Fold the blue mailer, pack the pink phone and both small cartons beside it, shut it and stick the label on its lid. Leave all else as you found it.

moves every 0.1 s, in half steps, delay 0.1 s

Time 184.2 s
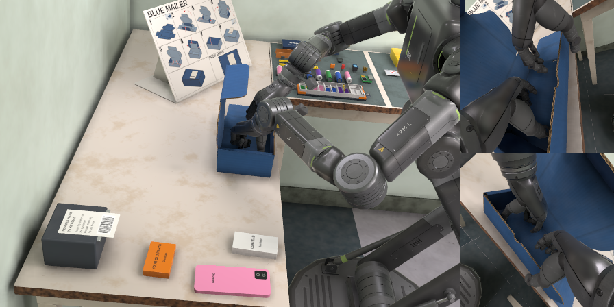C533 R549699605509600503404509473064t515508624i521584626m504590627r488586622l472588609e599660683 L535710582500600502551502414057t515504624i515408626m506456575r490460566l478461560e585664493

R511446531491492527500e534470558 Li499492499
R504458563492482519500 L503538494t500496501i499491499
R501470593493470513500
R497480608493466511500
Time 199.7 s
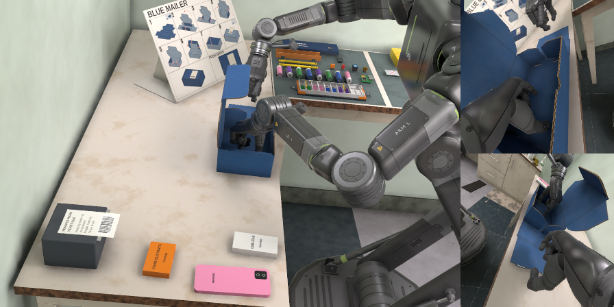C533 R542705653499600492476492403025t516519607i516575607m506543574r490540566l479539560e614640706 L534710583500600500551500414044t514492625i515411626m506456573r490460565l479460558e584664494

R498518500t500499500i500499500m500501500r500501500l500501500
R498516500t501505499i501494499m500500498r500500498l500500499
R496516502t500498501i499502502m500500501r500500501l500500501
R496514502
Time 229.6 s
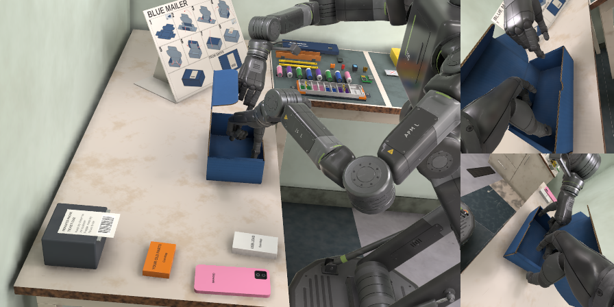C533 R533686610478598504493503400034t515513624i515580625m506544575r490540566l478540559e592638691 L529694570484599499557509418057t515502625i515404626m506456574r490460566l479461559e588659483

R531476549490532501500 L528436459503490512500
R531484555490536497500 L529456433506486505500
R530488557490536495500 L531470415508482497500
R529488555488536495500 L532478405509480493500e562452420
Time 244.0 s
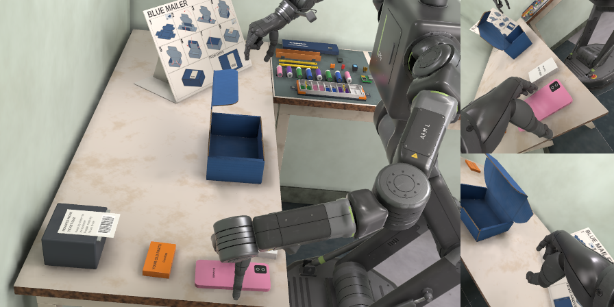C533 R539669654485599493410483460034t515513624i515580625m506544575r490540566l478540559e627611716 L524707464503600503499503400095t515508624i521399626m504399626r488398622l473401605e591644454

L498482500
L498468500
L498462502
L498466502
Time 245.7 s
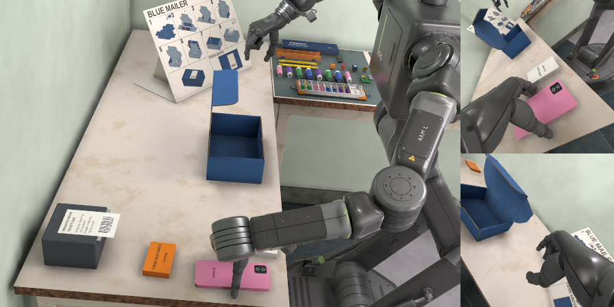C533 R539669654485599493410483460034t515513624i515580625m506544575r490540566l478540559e627611716 L523711468502600503498503400095t515508624i521399626m505399625r488398622l473401605e590646456

hold
Lt500494500i500502500m499505500r500504500l500505502
hold
Li500503499l500505502
Lt500492501i500503500m500506501r500504500l499506502
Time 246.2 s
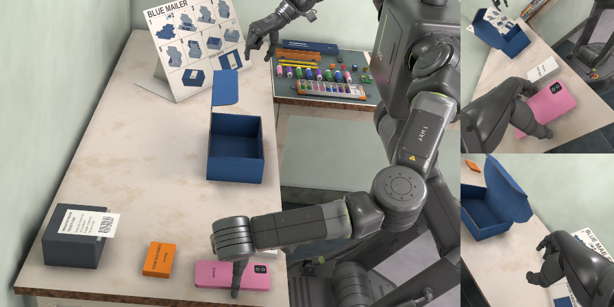C533 R539669654485599493410483460034t515513624i515580625m506544575r490540566l478540559e627611716 L523711468502600503498503400092t515508623i521401626m504400625r488401622l473408608e590646456

Lt500491501i500504500l499505501
Li500505500m500506500r500504500l499503500
Lt500491501r500504500
Li500503500m500505500r500504500l499497498
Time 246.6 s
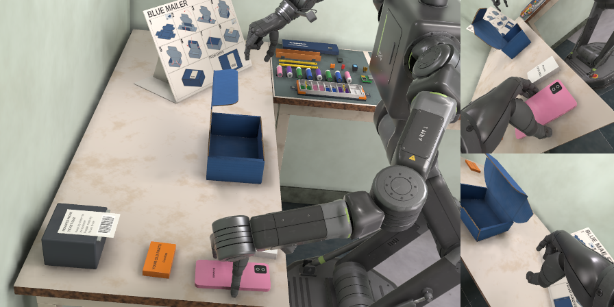C533 R539669654485599493410483460034t515513624i515580625m506544575r490540566l478540559e627611716 L523711468502600502498502400084t515505624i521407626m504404625r488405622l473417611e590646456

Lt500492501i500504500m500506501r500504500l499497498
Lt500492501i500504500r500504500l499497498
Li500504500r500504500l499492498
Lt500492501i500499500m500505500r500504500
Lm500505500r499504500
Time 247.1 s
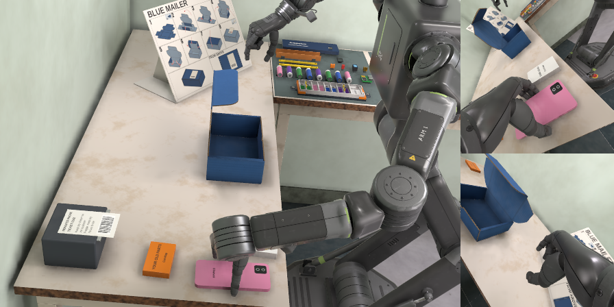C533 R539669654485599493410483460034t515513624i515580625m506544575r490540566l478540559e627611716 L523711468502600502498502400078t515502624i521411626m504407626r488411622l473416611e590646456

Lt500497501m500505500r499504500
Lm500505500r500504500
Lt500498500m500505500r500505500
Lt500499500m500505500r500505500
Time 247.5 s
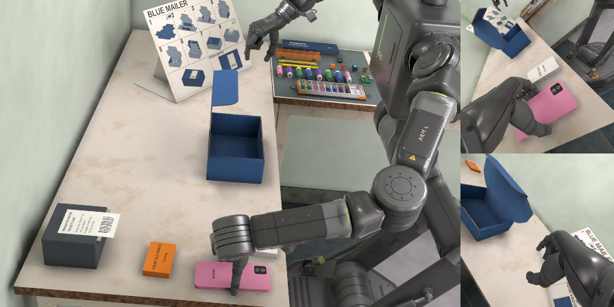C533 R539669654485599493410483460034t515513624i515580625m506544575r490540566l478540559e627611716 L523711468502600502498502400076t515502624i521410626m504412625r487415622l472410609e590646456

Lm500505500r500500499
hold
Lm500505500r500498500
Lm500505500
Lt500494501i500501500m500501500r500501500
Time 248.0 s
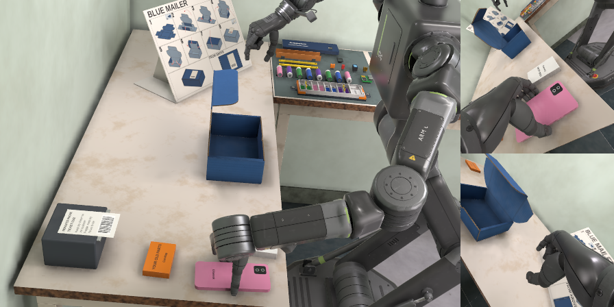C533 R539669654485599493410483460034t515513624i515580625m506544575r490540566l478540559e627611716 L523711468502600502498502400075t516503624i521410626m504416625r487416622l472410609e590646456

Lt500484501i500506500m500503499
Lt500475500i499511500m500505499r500503500l500501500
Lt501473500i499511500m500507499r500503500
Lt501473499i500509500m500509499r500504500l500501500
Lt501473499l500502501
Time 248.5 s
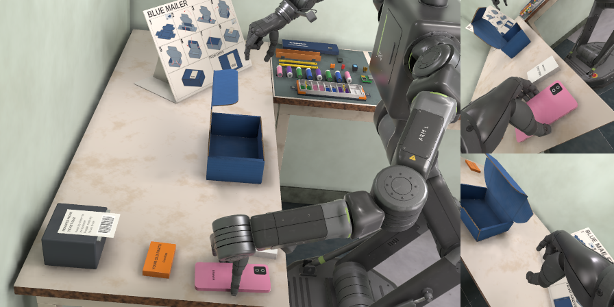C533 R539669654485599493410483460034t515513624i515580625m506544575r490540566l478540559e627611716 L523711468502600502498502400070t515500624i521415626m504416625r487417622l472411609e590646456

hold
Lm501509499
Ll501499500
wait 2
L502508504t501472499i500509500r501504500
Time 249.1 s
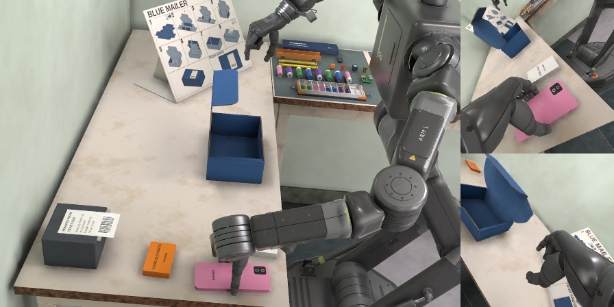C533 R539669654485599493410483460034t515513624i515580625m506544575r490540566l478540559e627611716 L523711468502600502498502400069t516500624i521415626m504416625r487418622l473412610e590646456

L502506504
L502504502
L502502502
L502498502
L502494502
L500486500
L500482500
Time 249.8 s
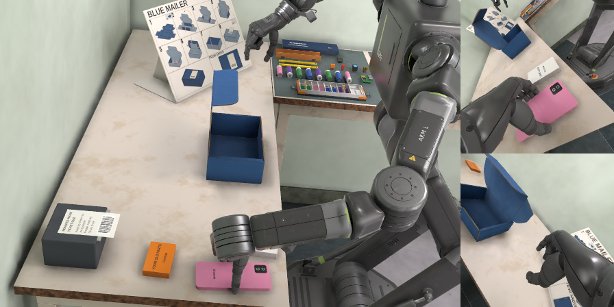C533 R539669654485599493410483460034t515513624i515580625m506544575r490540566l478540559e627612716 L523710468503600503498503400069t516499624i521415626m504416625r488418622l473412610e591646455

L500486500t499473498i499511499m500511498
L500494500
hold
hold
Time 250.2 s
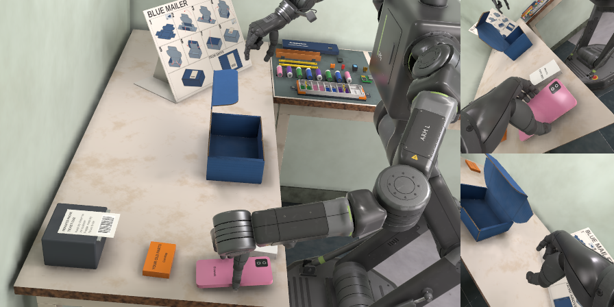C533 R539669654485599493410483460034t515513624i515580625m506544575r490540566l478540559e627611716 L523707468503600503498503400068t516498625i521414626m504415626r488420622l473412610e591645455

L500474500
L500444502
L500418502
L501406508e512458479
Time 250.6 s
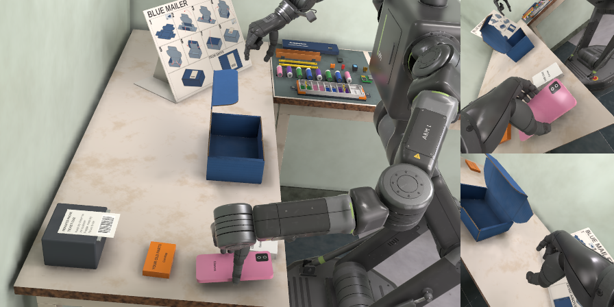C533 R539669654485599493410483460034t515513624i515580625m506544575r490540566l478540559e627611716 L523702468503600503498503400069t516498624i521414626m504415626r488420622l473412610e592643453

L507408531498492500500
L510416557496484502500
L516434580496480502500
L517444594496476504500
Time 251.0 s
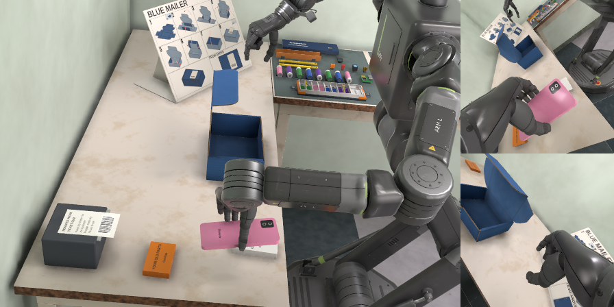C533 R539669654485599493410483460034t515513624i515580625m506544575r490540566l478540559e627612716 L524682475502600501504501400068t516498624i521414626m504415626r488420622l473412610e597635448

L521458597498470504500
L525470591502466504500
L529492569507464507500
L531510547511464507500
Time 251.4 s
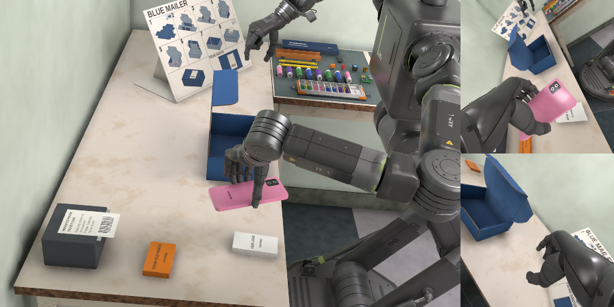C533 R539669654485599493410483460034t515513624i515580625m506544575r490540566l478540559e627612716 L529672494499600499525499403068t516498624i521414626m504415626r488420622l473412610e604629445

L531526529515464508500
L528538517517464510500
L526542517517464510500
L522540524515464510500
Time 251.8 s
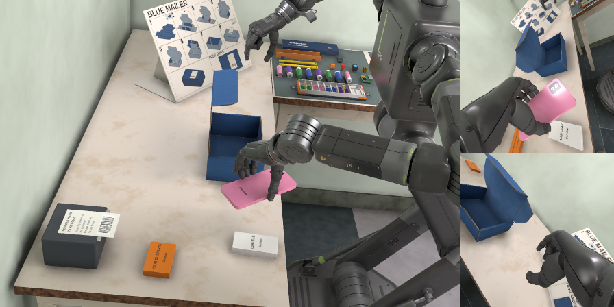C533 R539669654485599493410483460034t515513624i515580625m506544575r490540566l478540559e627612716 L535677502492599507549510414068t516498624i521414626m504415626r488420622l473412610e615618441

L515530532511470507500
L508520537508476505500
L504516541506476503500
L503512549506478503500
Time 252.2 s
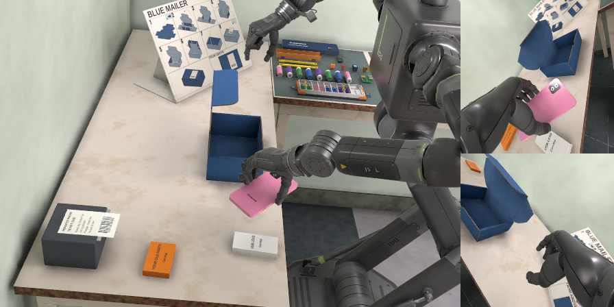C533 R539669654485599493410483460034t515513624i515580625m506544575r490540566l478540559e627612716 L538683509485598513566520428068t516498624i521414626m504415626r488420622l473412610e618613441

L500506556504478502500
L496504560504478500500
L491502565504476500500
L488500583502472502500
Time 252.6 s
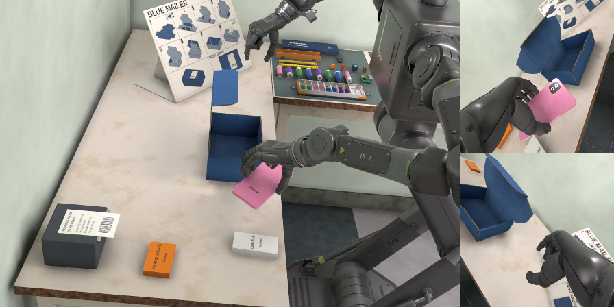C533 R539669654485599493410483460034t515513624i515580625m506544575r490540566l478540559e627611716 L539685521482597514577523440068t516498624i521414626m504415626r488420622l473412610e615623442

L484498603502468502500
L483494611502466500500i501512500m501512498r499501500
L483494611500466500500
L485496611500468500500e413622644
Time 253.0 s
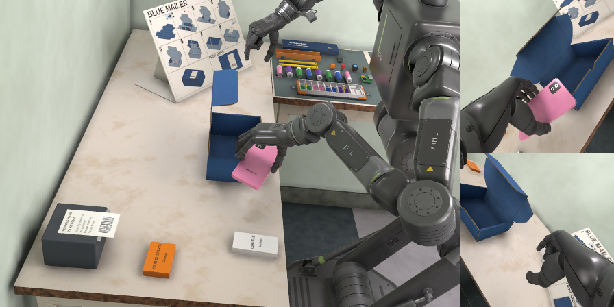C533 R539669654485599493410483460034t515513624i515580625m506544575r490540566l478540559e627612716 L536684541478597511588524460068t516498624i521414626m504415626r488420622l473412610e603655455

L487498613500468500500e418596657
L487496613500468500500e430570662
L485498609502470498500e444548659
L484504601500472496500e455530646
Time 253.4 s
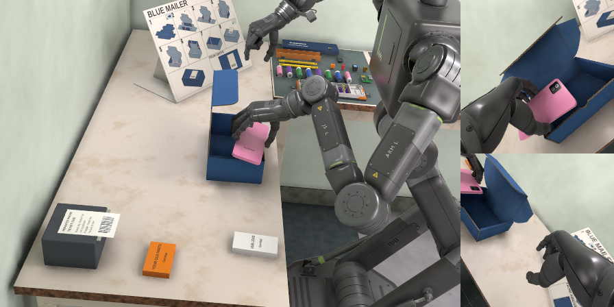C533 R539669654485599493410483460034t515513624i515580625m506544575r490540566l478540559e627611716 L532683565476597506595524482069t516498624i522414626m504415626r487420622l473412610e586677488

L480520580499476490500e470514616
L475542550500486482500e487506567
L472564519500494478500e501504526
L478574502502498478500e510508503
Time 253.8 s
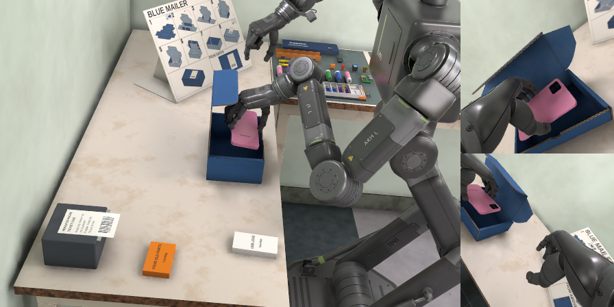C533 R539669654485599493410483460034t515513624i515580625m506544575r490540566l478540559e627611716 L528687582483599502599517499069t516498624i522414626m504415626r487420622l473412610e579681512

L484574496502500480500
L490568497500502484500
L494556497501500490500
L498544498500500496500
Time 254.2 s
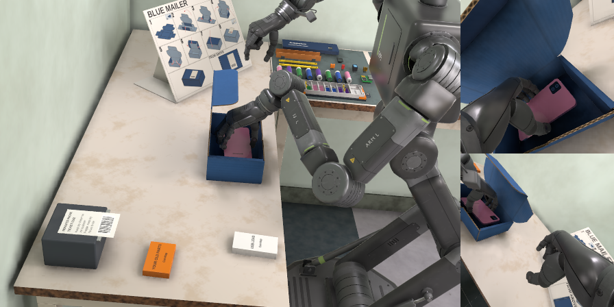C533 R539669654485599493410483460034t515513624i515580625m506544575r490540566l478540559e627612716 L525703582498600502600502499069t516498624i522414626m504415626r487420622l473412610e581682513

L500532498
L500518498
Lt501475498i499508499m500508499r501503500
Lr501501500
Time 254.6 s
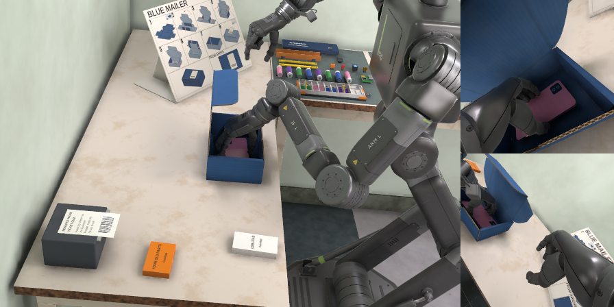C533 R539668654484599493410483460034t515513624i515580625m506544575r490540566l478540559e627611716 L525708583499600503600501499063t515495624i522418626m504416625r487421622l473412610e583683513

L500514496m500509499r500499500
L498502498500500500500
hold
hold
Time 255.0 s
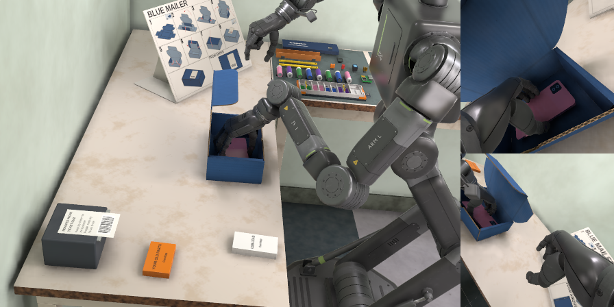C533 R539669654485599493410483460034t515513624i515580625m506544575r490540566l478540559e627612716 L524708583497600503600503499063t515494624i521417626m504415626r487421622l473412610e583683512

Lt501478499m500511498r500501500
hold
L500500498500500500500
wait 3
L500502500t500486500i500506500m501508499r500499500
Lt500497500i500501500m500502500r500499500l500499500
Lt500501500i500499500m500499500
Lt500501500i500498500m500498500r500499500l500498500
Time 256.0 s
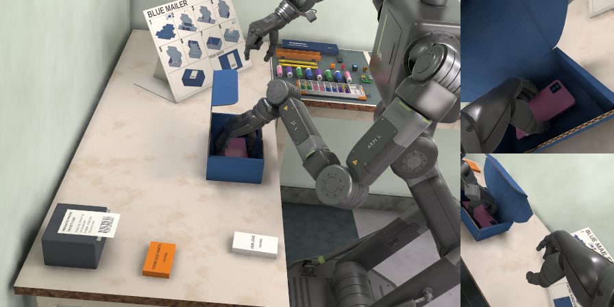C533 R539669654485599493410483460034t515513624i515580625m506544575r490540566l478540559e627612716 L524708583497600502600503499064t515494625i521416626m504415626r487421622l473412610e583683513

Lt500502500i500497500m500497500r500498500l500498499
Lt500503500i500497500m500497500r500497500l500497499
Lt500507500i500491500m500491500r500490500l500493497
Lt500508500i500489500m500489500r500484500l499490496
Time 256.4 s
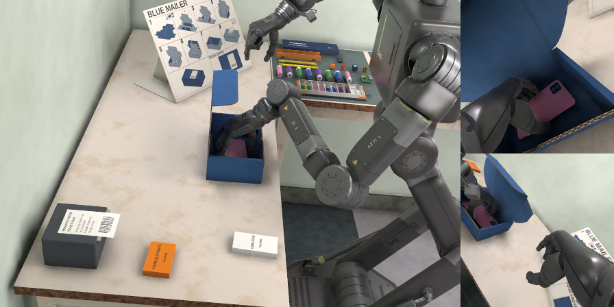C533 R539669654485599493410483460034t515513624i515580625m506544575r490540566l478540559e627612716 L524708583498600502600503499068t515496625i521413626m504412626r487419622l473412609e583683513

Lm500492500r500486500
hold
hold
hold
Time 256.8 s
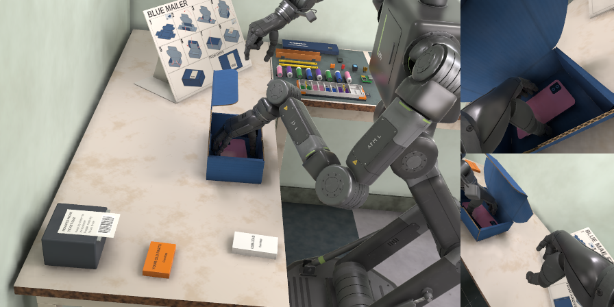C533 R539669654485599493410483460034t515513624i515580625m506544575r490540566l478540559e627612716 L524708583498600502600502499087t515504625i521403626m503402626r487402622l473405607e583683513

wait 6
L498502496500500496500
hold
hold
L506478499501500508500r500501500l500501500
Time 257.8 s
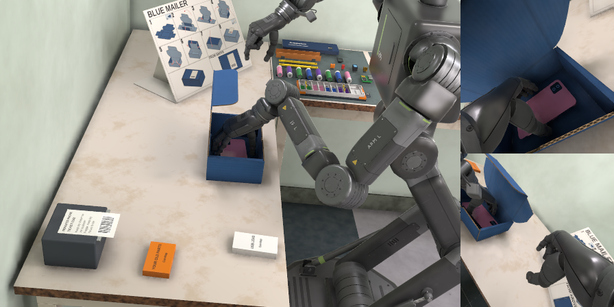C533 R539669654485599493410483460034t515513624i515580625m506544575r490540566l478540559e627612716 L524708582499600503600501499087t515504625i521403626m503402626r487402622l473404607e583683513

L514452497500500518500t500497500i500504500m501504500r500504500
L522430496499500526500
L525416494499500528500t500497500
L525416486499502526500t500497500m500500499e489492487
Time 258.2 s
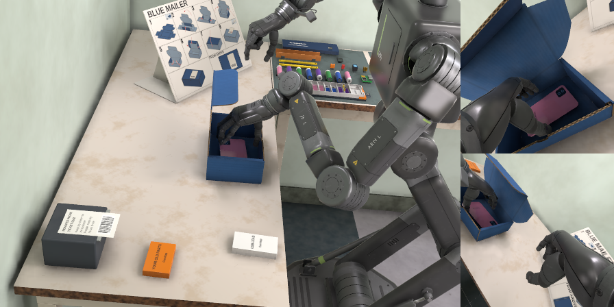C533 R539669654485599493410483460034t515513624i515580625m506544575r490540566l478540559e627612716 L527697582485599503599515499081t515501625i521406626m504405626r487406622l474409608e583683512

L525430472498508520500t500486501i500507501m500503500e489488471
L522460444497516506500t499500500i500500499m499500500l499496499e500486436
L520484418495522493500t500491500i500505500m500504500e514480403
L518500399493528487500t500506499i500496500m500499500e526468380
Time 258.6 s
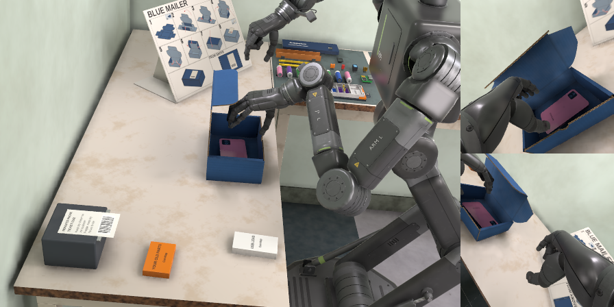C533 R539669654485599493410483460034t515513624i515580625m506544575r490540566l478540559e627612716 L532684574475597503596525491072t515495625i521410626m504407626r487406622l473407608e582681504

L519506393491530485500t500505499i500497500e535456369
L519508391491530485500e543442368
L519506393491530485500e549426370
L518506395492530483500e554410377
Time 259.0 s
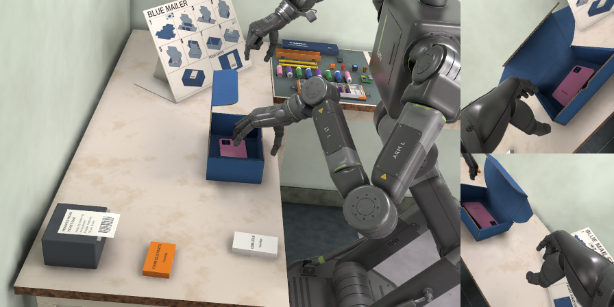C533 R539669654485599493410483460034t515513624i515580625m506544575r490540566l478540559e627612716 L536684551486599501594514469078t515499625i521407626m504406626r487406622l473405607e589672477

L521506394491532485500
L522506396495534487500
L524504398497536490500
L523500406499536492500
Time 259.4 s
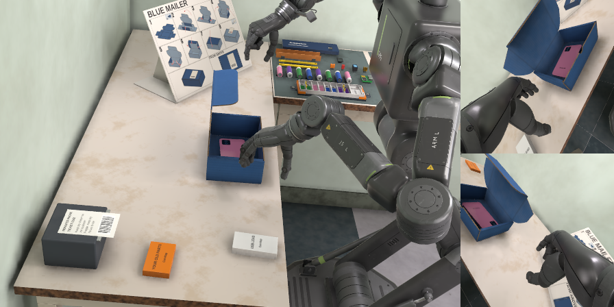C533 R539669654485599493410483460034t515513624i515580625m506544575r490540566l478540559e627612716 L542685529495600498584503446078t515500624i521407625m504406626r487406622l473405607e603650452

L524498418500538496500
L525494428504538500500
L524494436506538503500
L524494444506534503500
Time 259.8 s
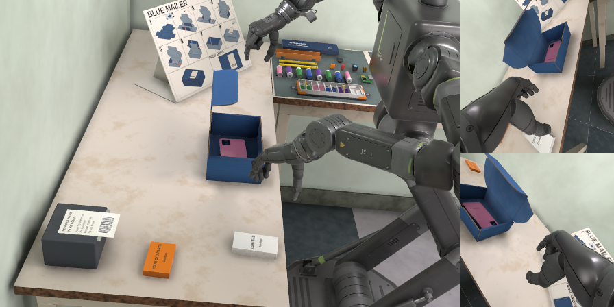C533 R539669654485599493410483460034t515513624i515580625m506544575r490540566l478540559e627612716 L547684512497600500565502424078t515500624i521407625m504406626r487406622l473405607e616619441

L521492448506532503500
L521492448508534505500
L521492448508538505500
L517496451508538505500
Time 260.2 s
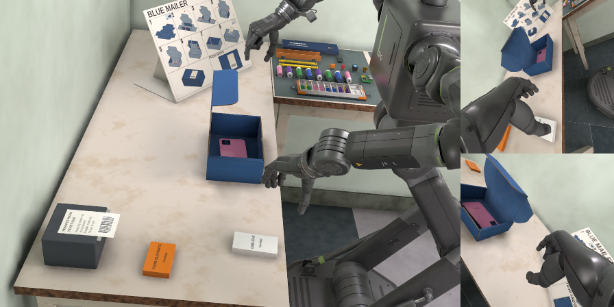C533 R539669654485599493410483460034t515513624i515580625m506544575r490540566l478540559e627612716 L552682500494600505545507411078t515500624i521407625m504406626r487406622l473405607e622601442

L511498455506540503500
L496506461502540500500
L481514470498538500500
L457526486494538497500
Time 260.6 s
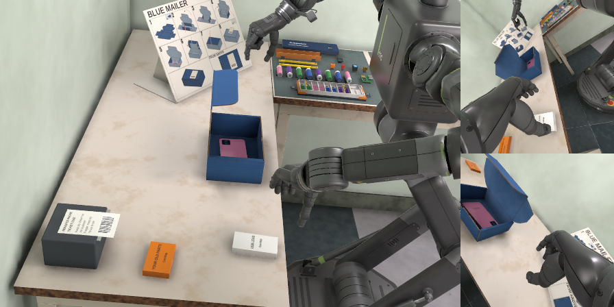C533 R539669654485599493410483460034t515513624i515580625m506544575r490540566l478540559e627612716 L553682491494599510517511402078t515500624i521407625m504406626r487406622l473405607e623603441

L436536500488536495500
L429538509485530492500e417626522
L437534512484524494500e421594530
L459520510490514497500e449554523
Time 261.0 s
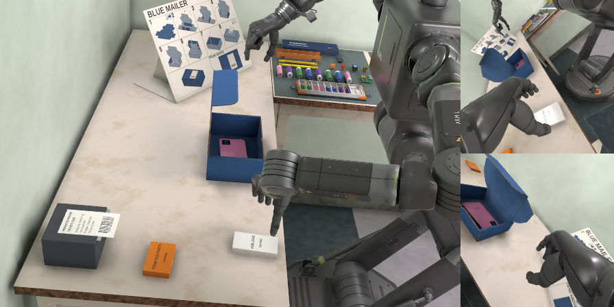C533 R539669654485599493410483460034t515513624i515580625m506544575r490540566l478540559e627612716 L541689490500600503493503400078t515500624i521407625m504406626r487406622l473405607e610627443

L485510505
hold
hold
L500524500500502502500
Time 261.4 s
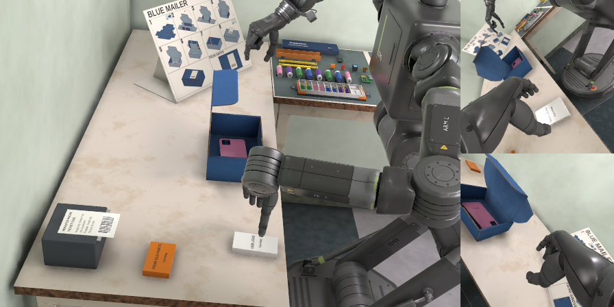C533 R539669654485599493410483460034t515513624i515580625m506544575r490540566l478540559e627612716 L537690491501600500489501401078t515500624i521407625m504406626r487406622l473405607e603634446

L498546500
L498560500
L498562500500502502500
L500554500
